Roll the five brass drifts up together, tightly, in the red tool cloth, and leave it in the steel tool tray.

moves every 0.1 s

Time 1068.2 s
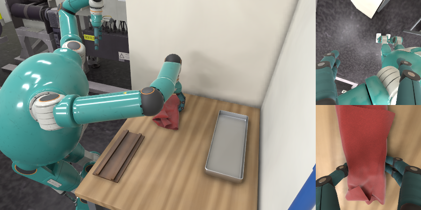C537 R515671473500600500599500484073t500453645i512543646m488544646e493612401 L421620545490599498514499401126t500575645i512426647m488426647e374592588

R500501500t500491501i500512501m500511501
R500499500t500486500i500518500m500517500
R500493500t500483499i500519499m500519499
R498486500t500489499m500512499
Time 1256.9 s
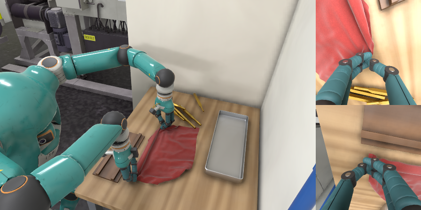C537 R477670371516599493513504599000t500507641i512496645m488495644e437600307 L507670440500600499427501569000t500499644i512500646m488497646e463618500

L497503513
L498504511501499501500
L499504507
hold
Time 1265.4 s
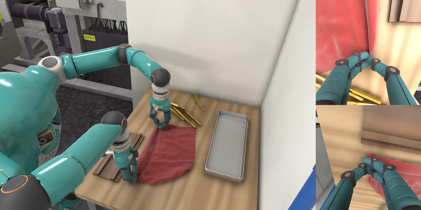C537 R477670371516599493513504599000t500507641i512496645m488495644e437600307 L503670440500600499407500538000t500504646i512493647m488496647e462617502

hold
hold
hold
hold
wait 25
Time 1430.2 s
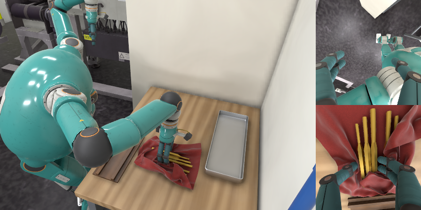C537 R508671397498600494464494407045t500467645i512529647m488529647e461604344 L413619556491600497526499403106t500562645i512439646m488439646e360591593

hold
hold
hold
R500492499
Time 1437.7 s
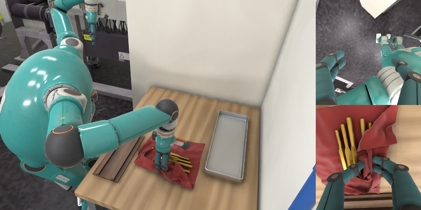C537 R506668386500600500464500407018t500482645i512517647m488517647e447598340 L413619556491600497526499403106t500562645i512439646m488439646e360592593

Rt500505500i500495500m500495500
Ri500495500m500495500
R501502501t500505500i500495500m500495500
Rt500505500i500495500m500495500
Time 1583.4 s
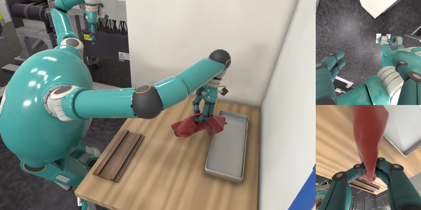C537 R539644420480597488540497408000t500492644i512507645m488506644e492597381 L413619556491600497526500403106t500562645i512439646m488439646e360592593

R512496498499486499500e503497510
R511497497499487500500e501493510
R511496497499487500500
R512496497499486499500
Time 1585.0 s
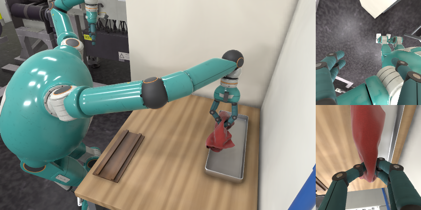C537 R561646414498597475593493464000t500492644i512507645m488506644e497598393 L413619556491600497526499403106t500562645i512439646m488439646e360592593

R509510498
R507509498499500500500
R505509498
R503509499
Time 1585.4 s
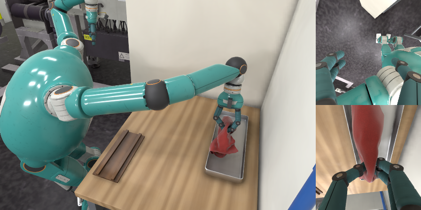C537 R564651413498597475593493465000t500492644i512507645m488506644e498601395 L413619556491600497526499403106t500562645i512439646m488439646e360592593

R501508500
R500506501
R500504500
R499501500
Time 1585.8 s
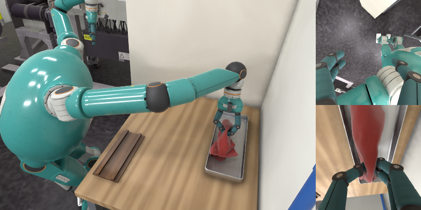C537 R565656413498597475593493465000t500492644i512507645m488506644e499603395 L413619556491600497526499403106t500562645i512439646m488439646e360592593

hold
hold
hold
hold
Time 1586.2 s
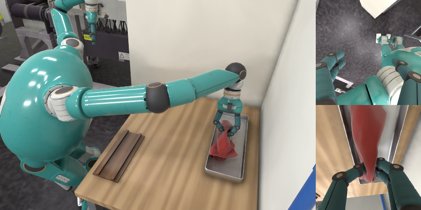C537 R565656413498597475593493465000t500492644i512507645m488506644e499603394 L413619556491600497526499403106t500562645i512439646m488439646e360592593

hold
hold
hold
hold
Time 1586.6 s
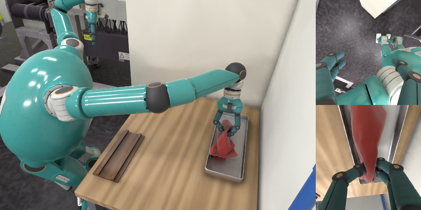C537 R565656413498597475593493465000t500492644i512507645m488506644e499603394 L413619556491600497526499403106t500562645i512439646m488439646e360592593

hold
hold
R499500501
R499504501
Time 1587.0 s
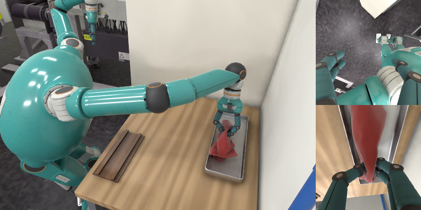C537 R565656413498597475593493465000t500492644i512507645m488506644e499603394 L413619556491600497526499403106t500562645i512439646m488439646e360592593

R500506500
R501506499
R503506499
R504506499
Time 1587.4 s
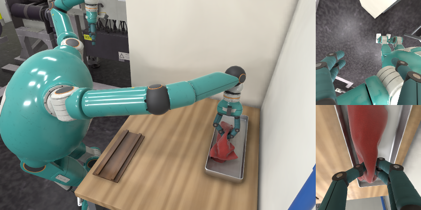C537 R565659412498597475593493465000t500492643i512507645m488506644e499605395 L413619556491600497526499403106t500562645i512439646m488439646e360592593

R504506498
R505505498
R506505498
R506505498
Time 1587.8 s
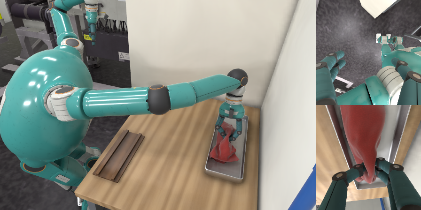C537 R568662412498597475593493465000t500493643i512507645m488506644e500607397 L413619556491600497526499403106t500562645i512439646m488439646e360592593

R506506497
R506505497
R507504497
R507505497
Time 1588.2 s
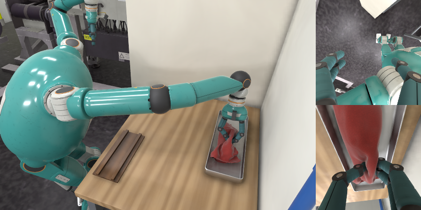C537 R570663411498597475593493465000t500493643i512507645m488506644e501609400 L413619556491600497526499403106t500562645i512439646m488439646e360592593

R506506497500500500500
R505507497
R503507498
R502507498m500486494
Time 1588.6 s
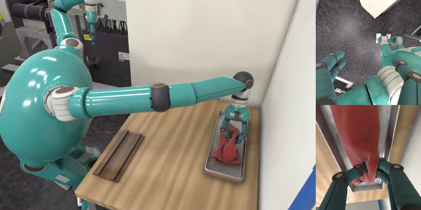C537 R572663410498597475593493465000t500493643i512508645m488506644e502610404 L412619556491600497526499403106t500562645i512439646m488439646e360592593

hold
hold
hold
hold
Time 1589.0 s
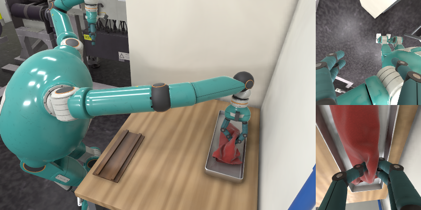C537 R572663410498597475593493465000t500493643i512508645m488506644e502610404 L412619556491600497526499403106t500562645i512439646m488439646e360592593

R501504498
R502501497t500513493i500489495m500491496
R502499497t500497499i500504499m500505500
R502498499t500482502i500517501m500519502
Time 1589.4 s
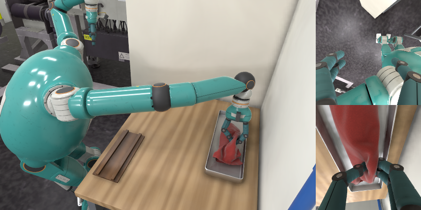C537 R573663409498597475593493465000t500492643i512508645m488506644e502610405 L413619556491600497526499403106t500562645i512439646m488439646e360592593

R503497499t500478502i500521502m500522502
R503496499t500479503i500519502m500519502
R503497499t500490501i500509501m500509501
R502498499t500497500m500503500
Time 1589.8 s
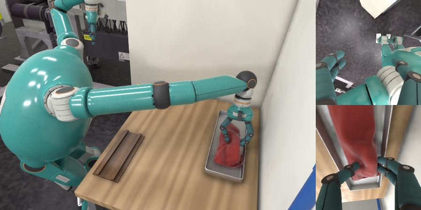C537 R574662408498597475593493465040t500470646i512528647m488527647e502611410 L413619556491600497526499403106t500562645i512439646m488439646e360592593

R501498500
R501497500
R501497500
R500496500
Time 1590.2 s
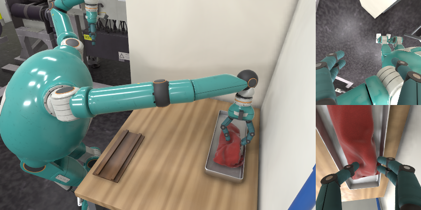C537 R575661408498597475593493465040t500471645i512528647m488528647e502611413 L413619556491600497526499403106t500562645i512439646m488439646e360592593

R499490500
R498483500
R496477502
R493474503
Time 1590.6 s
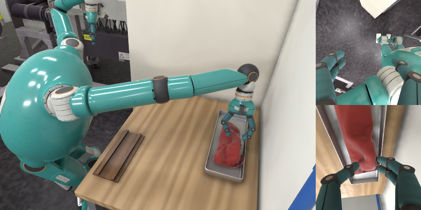C537 R574654409498597475593493465040t500471645i512528647m488528647e502608414 L413619556491600497526499403106t500562645i512439646m488439646e360592593

R491477503
R490482503
R494490502
hold
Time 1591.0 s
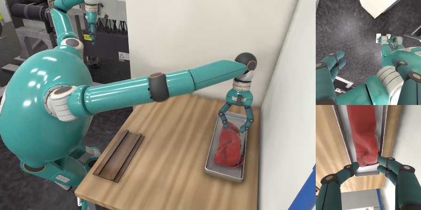C537 R571645410498597475593493465040t500471645i512528647m488528647e500601407 L413619556491600497526499403106t500562645i512439646m488439646e360592593

hold
hold
hold
hold
hold
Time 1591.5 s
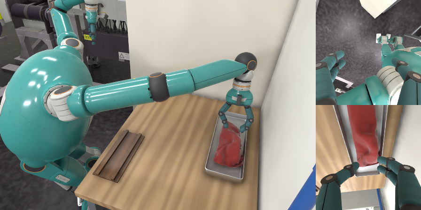C537 R570646410498597475593493465040t500471645i512528647m488528647e500601407 L413619556491600497526499403106t500562645i512439646m488439646e360592593

R501501500
hold
hold
hold
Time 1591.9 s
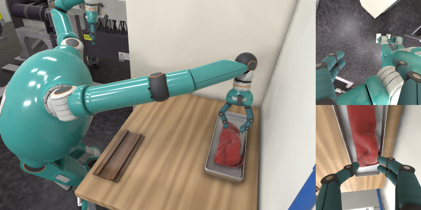C537 R571646410498597475593493465040t500471645i512528647m488528646e500602408 L413619556491600497526499403106t500562645i512439646m488439646e360592593

R496504500504500501500
R492507500509500502500
R490508500510500503500
R490508500510500503500
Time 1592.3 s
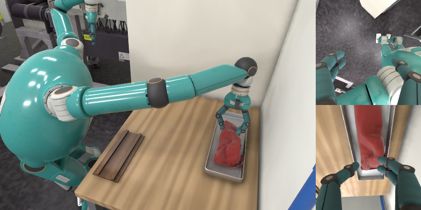C537 R567649411495599486594500465040t500471645i512528647m488528646e499602399 L413619556491600497526499403106t500562645i512439646m488439646e360592593

R490508501511500503500
R490508501511500503500
R491507500509500502500
R493506500508500502500
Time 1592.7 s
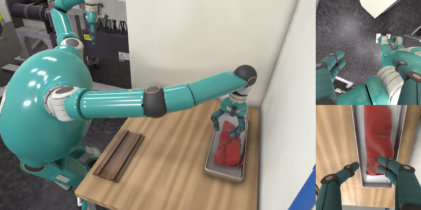C537 R563652411491600501593509465040t500471645i512528647m488528647e497604389 L413619556491600497526499403106t500562645i512439646m488439646e360592593

R496503500
hold
hold
hold
R500501500t500508500i500511500m500510500
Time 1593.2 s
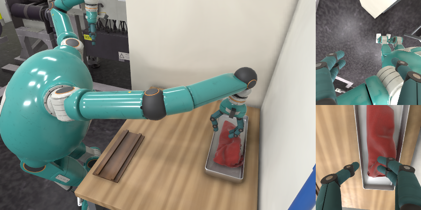C537 R562653411490599503593510465040t500471645i512528647m488528647e497604387 L413619556491600497526499403106t500562645i512439646m488439646e360592593

Rt500515499i500517501m500517501
Rt500523492i500518501m500517501
Rt500525488i500518500m500518500
Rt500524486i500516499m500516499
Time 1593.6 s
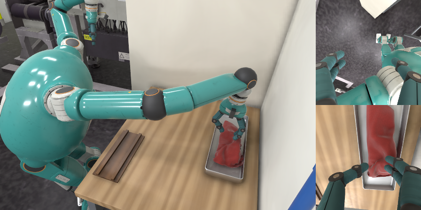C537 R562653411490599503593510465035t500496637i512549648m488548647e497604387 L413619556491600497526499403106t500562645i512439646m488439646e360592593

Rt500521483i500513499m500513499
Rt500518486i500510500m500510500
Rt500515487i500507500m500507500
Rt500512490i500506500m500506500
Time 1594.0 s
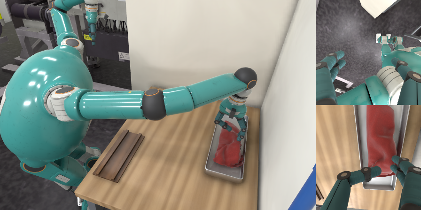C537 R562653411490599503593510465026t500517620i512561647m488560647e497604387 L413619556491600497526499403106t500562645i512439646m488439646e360592593

Rt500511490i500506500m500506500
Rt500509491i500506500m500506500
Rt500506491i500505500m500506500
R501501500t500503493
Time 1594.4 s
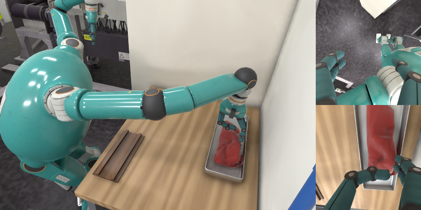C537 R562653411490599503593510465023t500527610i512568647m488567647e497604387 L413619556491600497526499403106t500562645i512439646m488439646e360592593

R503506499t500500496
R505511497t500499497
R506514497t500499498
R505514497t500499497
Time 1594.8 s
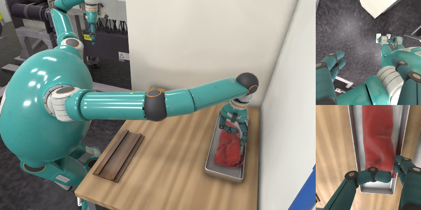C537 R564658410490599503593510465025t500527605i512569647m488569647e498607389 L413619556491600497526499403106t500562645i512439646m488439646e360592593

R503513498t500500497
R501511499
R500510500
R499510500e498500496
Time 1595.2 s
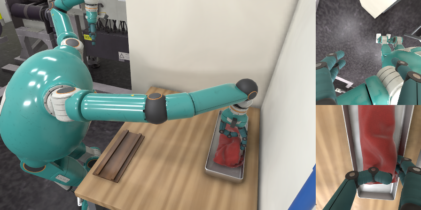C537 R565663410490599503593510466025t500527602i512569647m488569647e498609389 L413619556491600497526499403106t500562645i512439646m488439646e360592593

R497508501t500499497
R495504502
R493502503
R493500503
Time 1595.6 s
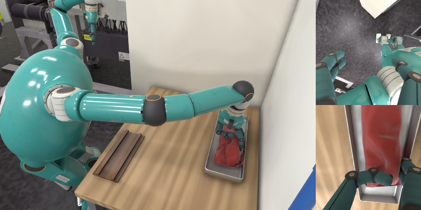C537 R562665411490599503593510465026t500526599i512569647m488569647e497609386 L413619556491600497526499403106t500562645i512439646m488439646e360592593

R494500503
R494500503
R493500502
R494500502t500500502
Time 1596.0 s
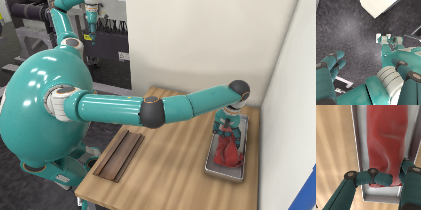C537 R560664412490599503593510465026t500526599i512569647m488569647e496608382 L413619556491600497526499403106t500562645i512439646m488439646e360592593

Rt500501503
hold
Rt500501501
hold
Rt500500501
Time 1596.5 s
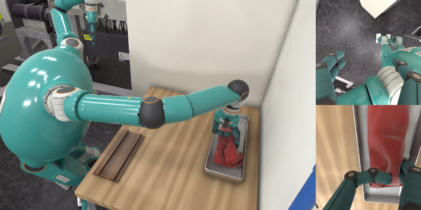C537 R559664412490599503593510465025t500527602i512569647m488569647e495608382 L413619556491600497526499403106t500562645i512439646m488439646e360592593

Rt500500501
R500501500t500499498
hold
R499502500t500499497
hold
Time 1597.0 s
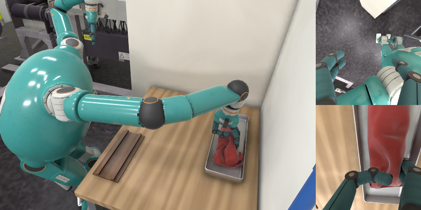C537 R559665412491600503593510465026t500526600i512570647m488569647e495608381 L413619556491600497526499403106t500562645i512439646m488439646e360592593

R500502500
Ri500499500
Rt500500501
Rt500501502
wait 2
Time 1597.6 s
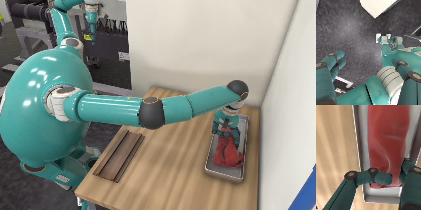C537 R559665412491600503593510465026t500527601i512570646m488569647e495608381 L413619556491600497526499403106t500562645i512439646m488439646e360592593

R500493500
R501484499t500500499
R499478501
R493479503t500500501
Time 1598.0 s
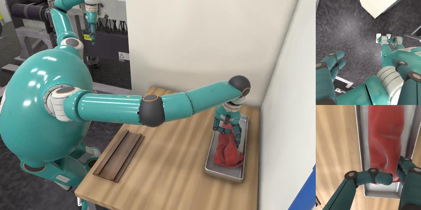C537 R559660412490599503593510465025t500527601i512569647m488569647e495606382 L413619556491600497526499403106t500562645i512439646m488439646e360592593

R485488505t500500502
R479498508
R477503509t500499498
R478505509
